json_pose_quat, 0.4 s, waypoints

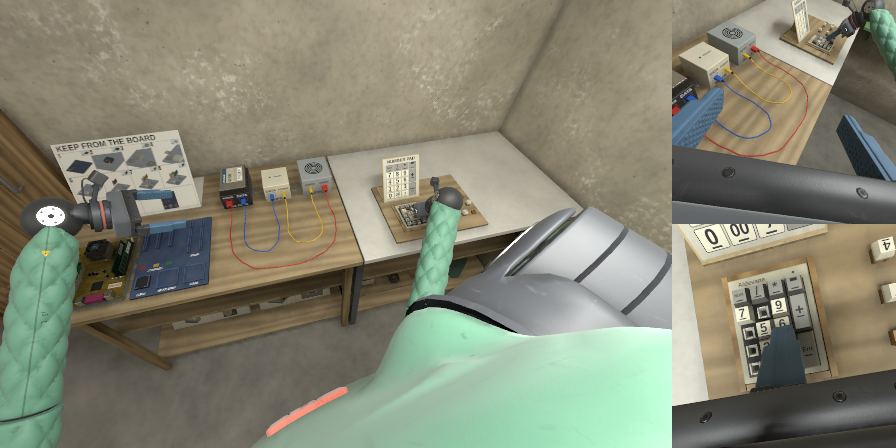R 503 -712 61, 50 -21 -84, -38 -93 0, 0. L 731 2 337, -1 -91 -42, -100 2 -1, 110. Base. Camera 122 -45 840, 51 -38 -77, -59 -81 0
{"right": {"position": [0.503, -0.712, 0.061], "rotation": [0.056, 0.941, -0.185, 0.279], "gripper": 0.000}, "left": {"position": [0.731, 0.002, 0.337], "rotation": [0.382, 0.588, -0.601, 0.382], "gripper": 0.110}, "base": [0.000, 0.000, 0.000]}

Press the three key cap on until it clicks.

{"right": {"position": [0.503, -0.711, 0.050], "rotation": [0.055, 0.942, -0.186, 0.275]}, "left": {"position": [0.732, 0.003, 0.337], "rotation": [0.382, 0.589, -0.602, 0.381]}}
